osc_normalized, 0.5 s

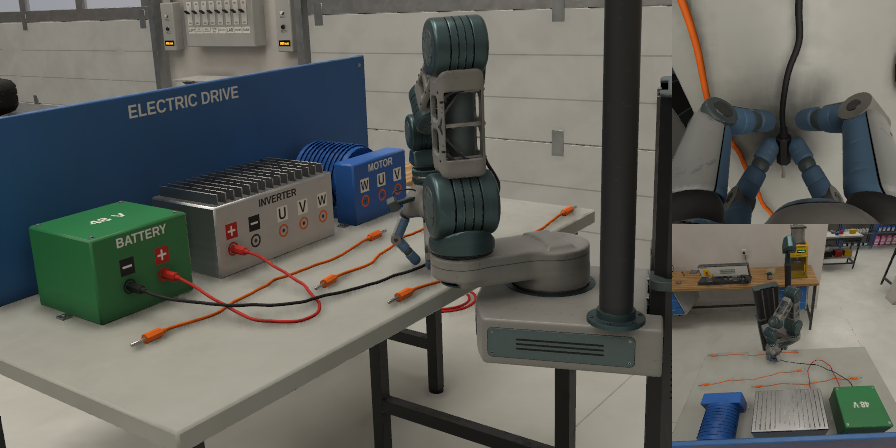R 309 -123 868, 0 0 -100, 26 -97 0, 25, tips 0 -25 154, 29 0 151, 0 19 157, -20 0 157. Base. Camera -110 1549 1431, 33 -90 -27, -94 -33 -6

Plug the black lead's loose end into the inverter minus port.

[0.179, 0.088, 0.373, -0.077, -0.184, 0.209, 0.87, 0.000, 0.000, 0.000, 0.000, 0.000, 0.000, 0.000, 0.000, 0.000, 0.000, 0.000, 0.000, 0.000, 0.000, 0.000]
